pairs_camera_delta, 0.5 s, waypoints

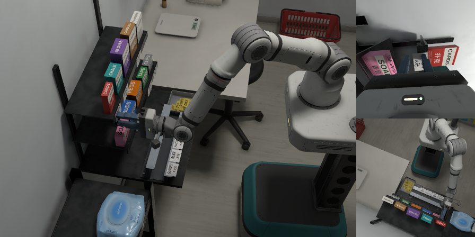R -198 3 1509, -98 -15 12, 1 -65 -76, 32. Camera 1446, 0 -65 -76

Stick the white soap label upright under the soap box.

position x=+14 y=+8 z=-7 rotation rx=+0.1 ry=+0.1 rz=-0.2 grip=-1
